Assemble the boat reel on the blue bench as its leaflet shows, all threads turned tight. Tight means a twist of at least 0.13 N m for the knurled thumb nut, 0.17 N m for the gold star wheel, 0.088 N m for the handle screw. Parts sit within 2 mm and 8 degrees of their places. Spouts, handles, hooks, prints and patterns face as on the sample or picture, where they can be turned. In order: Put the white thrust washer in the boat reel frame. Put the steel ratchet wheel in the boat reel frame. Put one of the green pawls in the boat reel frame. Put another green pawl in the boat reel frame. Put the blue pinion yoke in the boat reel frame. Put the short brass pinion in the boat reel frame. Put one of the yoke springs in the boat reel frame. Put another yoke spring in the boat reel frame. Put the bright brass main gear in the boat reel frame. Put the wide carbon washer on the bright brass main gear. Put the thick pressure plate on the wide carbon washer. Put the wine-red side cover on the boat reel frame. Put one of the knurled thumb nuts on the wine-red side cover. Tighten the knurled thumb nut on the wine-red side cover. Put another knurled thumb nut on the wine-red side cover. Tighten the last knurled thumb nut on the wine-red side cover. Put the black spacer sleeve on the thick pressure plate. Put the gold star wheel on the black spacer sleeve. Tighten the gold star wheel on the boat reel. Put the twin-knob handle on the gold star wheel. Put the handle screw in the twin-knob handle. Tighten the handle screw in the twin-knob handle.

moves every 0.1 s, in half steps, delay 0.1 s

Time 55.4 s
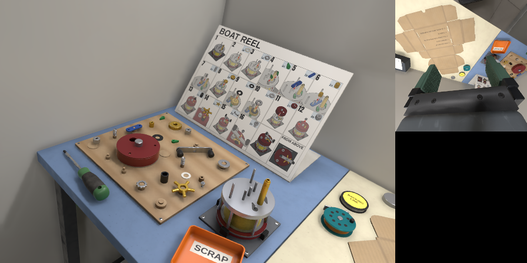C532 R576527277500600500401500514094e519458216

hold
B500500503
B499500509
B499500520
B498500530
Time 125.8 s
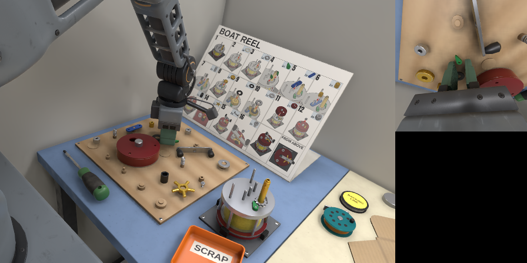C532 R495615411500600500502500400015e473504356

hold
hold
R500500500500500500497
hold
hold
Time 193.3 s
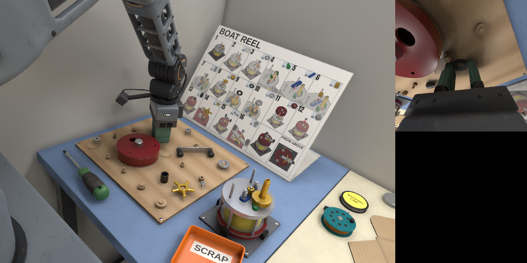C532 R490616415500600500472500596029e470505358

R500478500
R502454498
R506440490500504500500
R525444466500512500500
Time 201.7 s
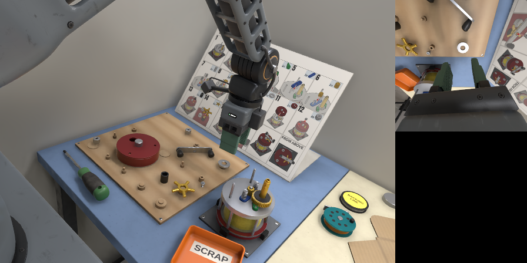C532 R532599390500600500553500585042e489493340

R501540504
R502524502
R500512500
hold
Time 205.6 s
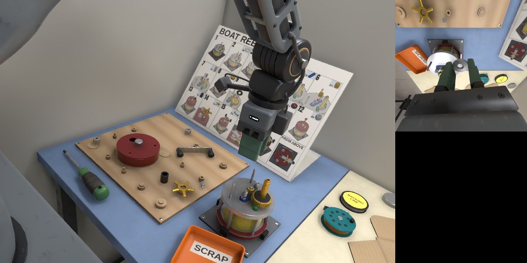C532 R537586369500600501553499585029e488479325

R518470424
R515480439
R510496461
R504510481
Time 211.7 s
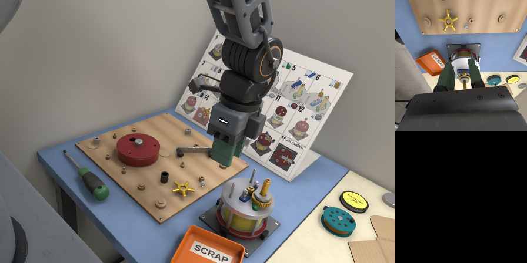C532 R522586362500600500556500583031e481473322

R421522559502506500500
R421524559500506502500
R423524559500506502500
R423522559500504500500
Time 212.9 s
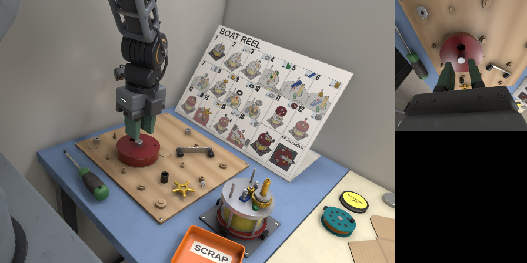C532 R479600394500600500564500576031e464482345

hold
hold
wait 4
R500504500
R500510500
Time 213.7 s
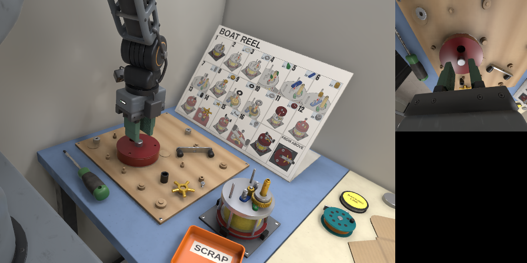C532 R479601394500600500565500576031e464483346

R502516500
R502522500
R500522500
R500516500
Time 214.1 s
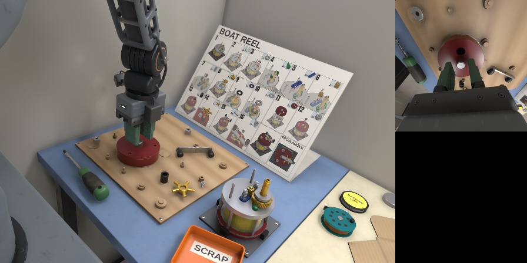C532 R479605394500600500565500576031e464485347

R500510500
R500506500
R500504500
hold
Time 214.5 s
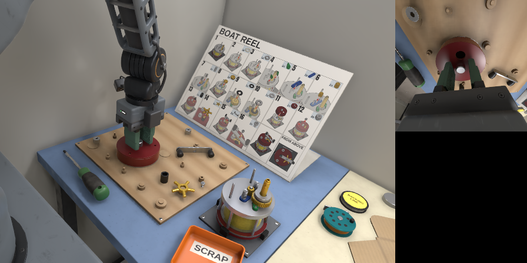C532 R479607394500600500565500576031e465487349

hold
R500500500500500500480
hold
hold
hold
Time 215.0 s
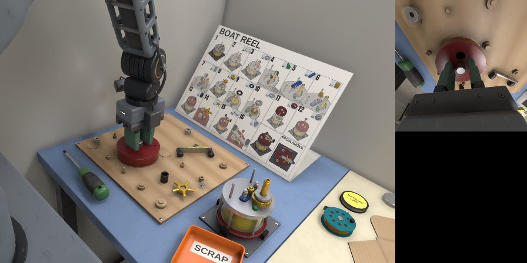C532 R479608394500600500565500576025e465487349

hold
hold
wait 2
R500488498
R500474498
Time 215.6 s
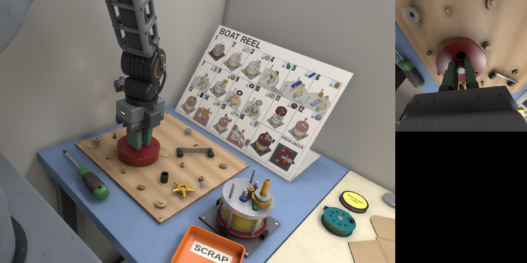C532 R479608394500600500565500576017e465487349

R502452500502498500500
R503438497500494500500
R510448491500482500500
R517470486500470500500
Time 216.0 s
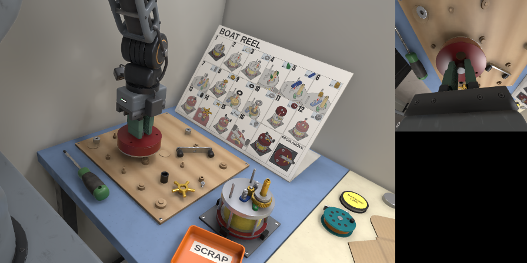C532 R479598394500600500563500578017e463481344

R523484484500466500500
R523488484500464500500
R523490483500462500500
R523490483500462500500
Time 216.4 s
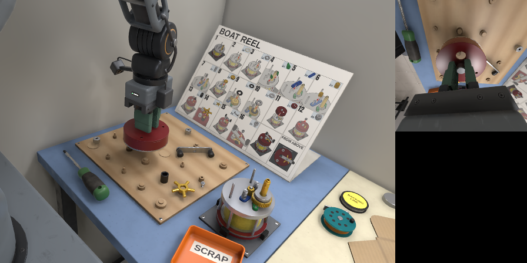C532 R484593391500600501542499591017e465477340

R523490483498462500500
R523490483498464500500
R523490483500464500500
R525490482500462500500
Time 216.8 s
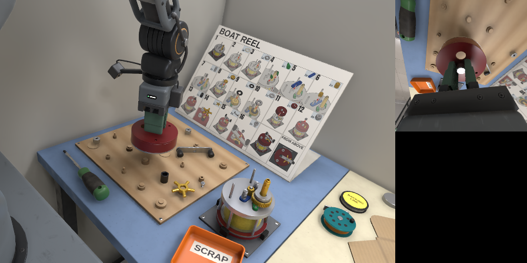C532 R488592387500600500518500598017e467476337

R523490483500462500500
R523490483500462498500
R523488484500462498500
R523488484500464500500
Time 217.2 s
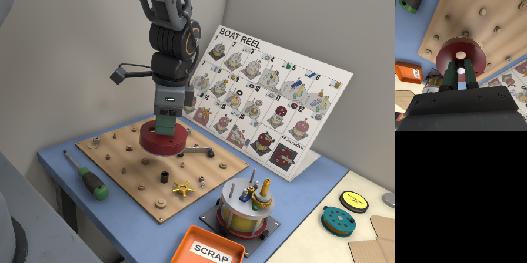C532 R494589383500600500485500599017e469474334

R523490483500464500500
R523490483500462500500
R523490483500462500500
R523490483500462500500
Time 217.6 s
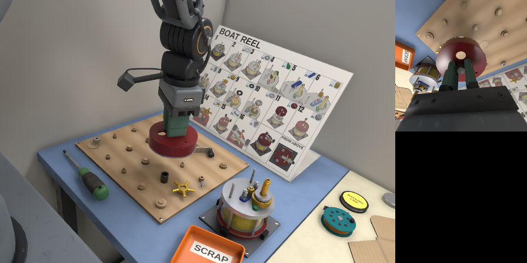C532 R499587379500600500458500591017e470473331

R523490483500462500500
R523490483500464500500
R523490483500464500500
R525490482500462500500
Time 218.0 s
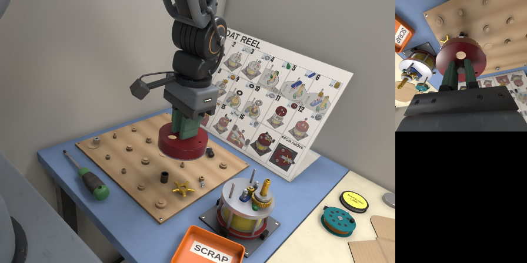C532 R504585376500600500434500575017e472472328

R523490484500462498500
R523490484500462498500
R523490483500462500500
R523490483500464500500
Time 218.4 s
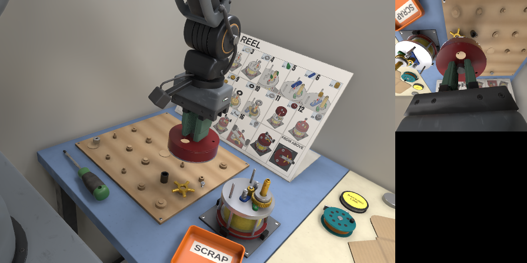C532 R509583372500600500415500553017e473471325

R523490483500464500500
R523490483500462500500
R523488483500462500500
R523488483500462500500
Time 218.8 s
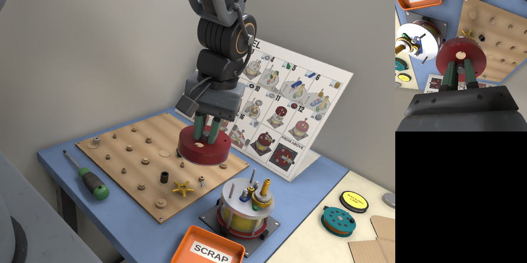C532 R514580368500600501404500527017e475470323

R523490483500462498500
R523490484500464498500
R523490484500464500500
R523490483500462500500
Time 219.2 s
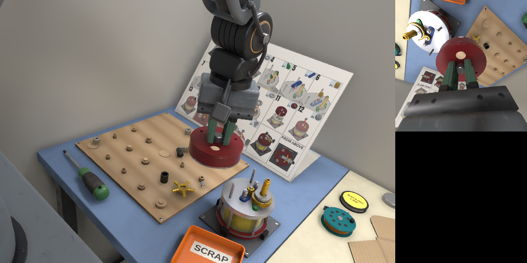C532 R519578365500600500400500502017e476469320

R525490482500462500500
R523490483500462500500
R523490483500464500500
R523490483500462500500
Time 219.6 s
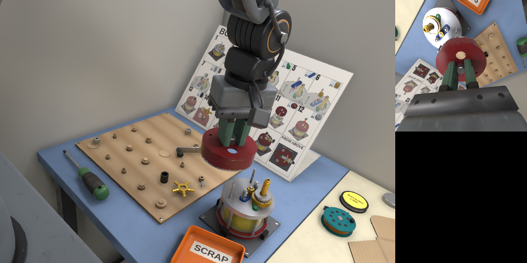C532 R524576361500600501405500470017e477469318

R523490483500462498500
R523490484500462498500
R523488484500464500500
R523490483500464500500
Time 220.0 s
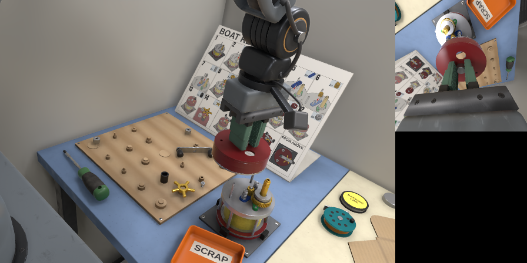C532 R530574357500600500418501443017e479469316

R523490483500464500500
R521492485500464500500
R517500486500470500500
R514508489500476500500
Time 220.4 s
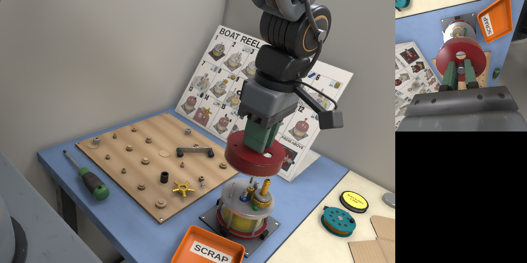C532 R535572353500600501436500423017e480469314

R509516494500486498500
R503520497
R500512500500498500500
hold
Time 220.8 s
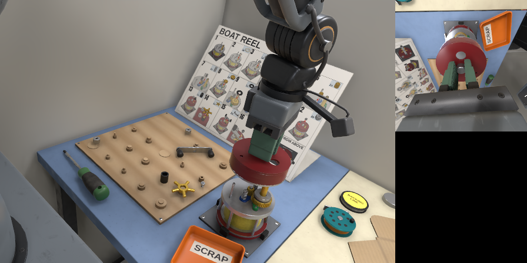C532 R537575352500600500446501416017e482470315

hold
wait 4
R502502500
R502504500500502500500
R502506500
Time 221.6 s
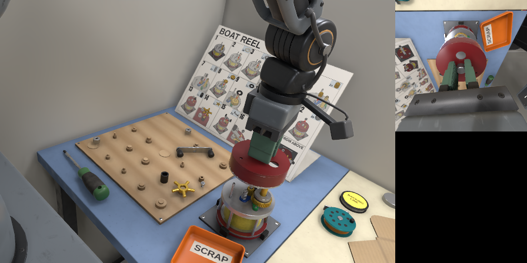C532 R537575352500600500446500416017e483471315

R502508500500502500500
R502510500
R500510500
R500508498
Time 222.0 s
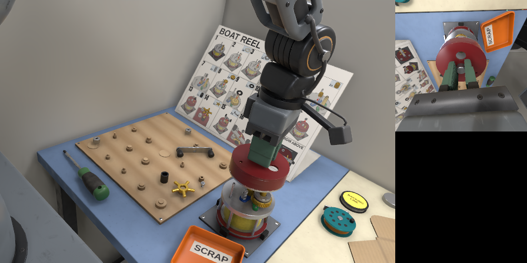C532 R537578352500600500445500417017e484471315

R500510500
R500510500
R500510500
R500510500
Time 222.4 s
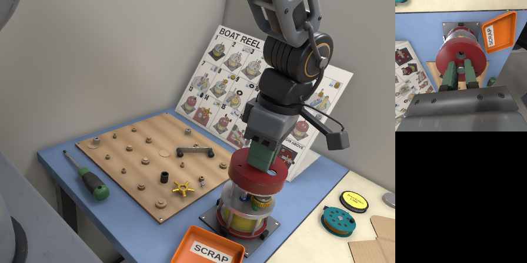C532 R537580352500600500445500417017e485472316

R500510500
R500510500
R500510500
R500510500
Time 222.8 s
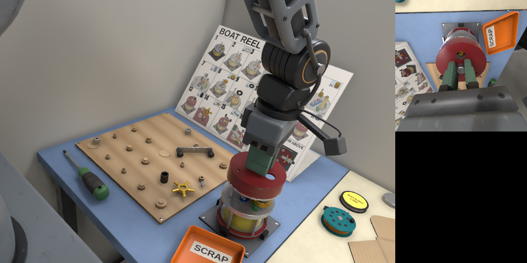C532 R537582352500600500445500417017e486473317

R500510500
R500510500
R500510500
R500508500
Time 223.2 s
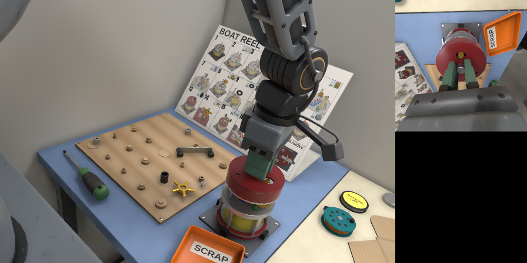C532 R537584352500600500445500417017e487474317

R500508500
R500510500
R500510500
R500510500
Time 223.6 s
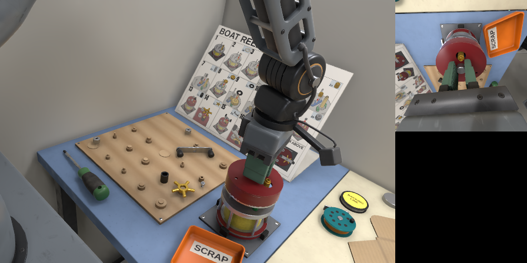C532 R537587352500600500445500417017e488475318

R500510500
R500510500
R500510500
R500510500
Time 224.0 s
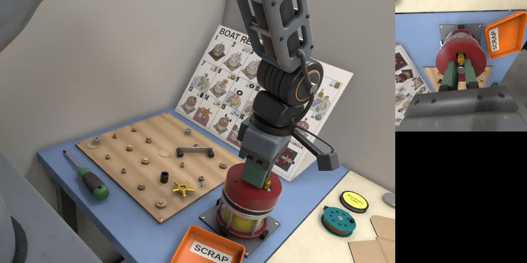C532 R537589352500600500445500417017e489476319

R502512500
R502510500
R502506500
hold
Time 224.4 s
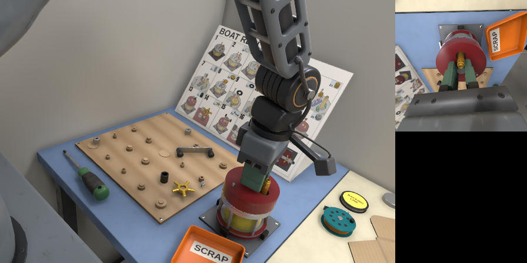C532 R537591352500600500445500416017e490478319

hold
R500500500
hold
hold
hold
R500500500500500500510
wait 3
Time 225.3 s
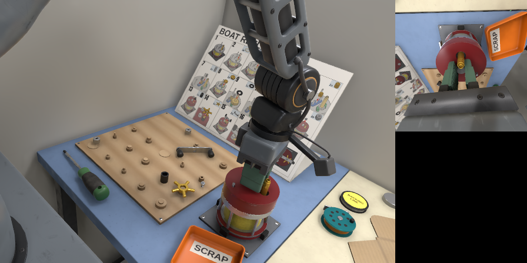C532 R537591352500600500445500417017e490478320

hold
hold
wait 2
R502490500
R502478500
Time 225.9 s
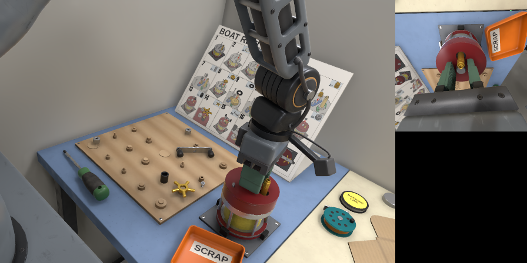C532 R537591352500600500445500417027e490478320

R500456500
R491446504
R464464521
R435494537
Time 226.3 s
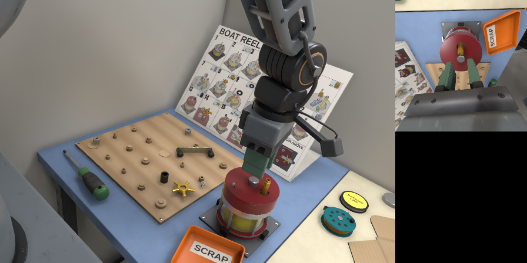C532 R536583352500600501445501417027e486474317

R419514549
R411524551
R412528553
R412528553
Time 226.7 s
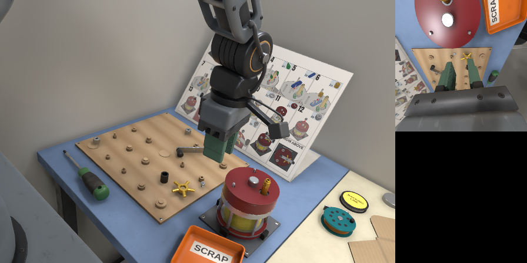C532 R517585363500600500445500416027e479471321

R411526551500498502500
R411526551
R411528551
R412528553
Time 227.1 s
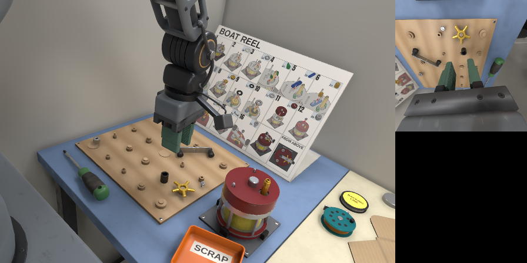C532 R498591374500600500446500416027e472473329

R412526553
R412526553
R412526553500498500500
R412526553
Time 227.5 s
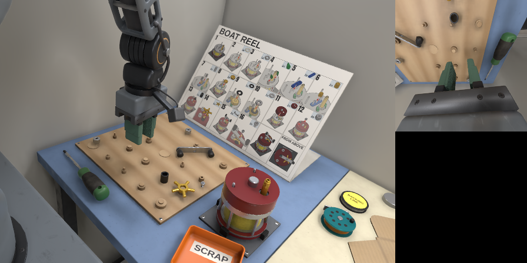C532 R478597385500600500446500416027e464476338

R414526553
R419526549
R431526540
R448526532
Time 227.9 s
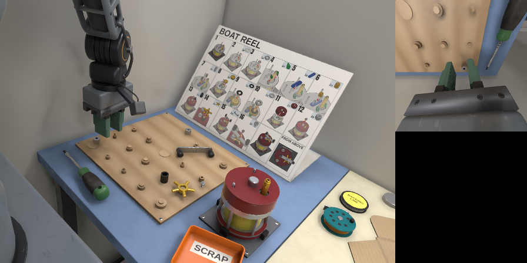C532 R460603396501600500446500416027e454482347

R470522519
R486518509
R495510503
hold
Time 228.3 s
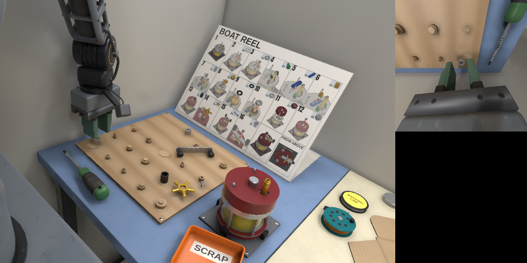C532 R454607399500600500446500416027e450487351

hold
hold
R502500500
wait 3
R500504500500498500500
R500510500
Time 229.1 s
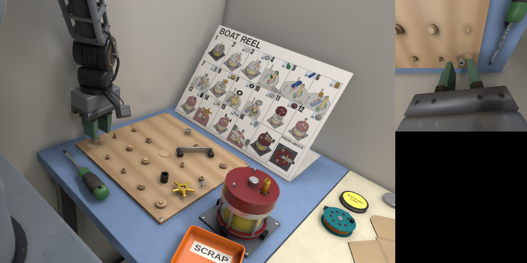C532 R454608400500600500447500415027e450487352

R502518500
R502522500
R500520500
R500518500
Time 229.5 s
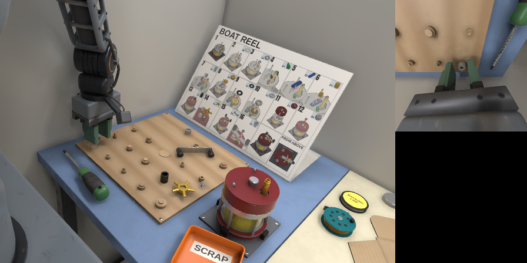C532 R454611399500600500447500415027e451489353

R500512500
R500506500
hold
R500502500
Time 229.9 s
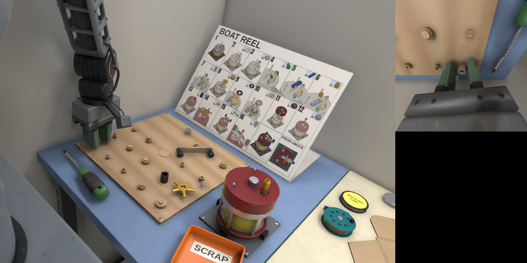C532 R454614399500600500447500415027e451491355

R500502500500500500483
R500500500
hold
hold
hold
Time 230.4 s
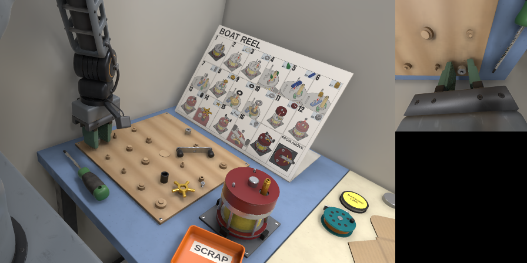C532 R454614399500600500447500415027e451491355

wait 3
R500500500500500500494
hold
hold
R500490500
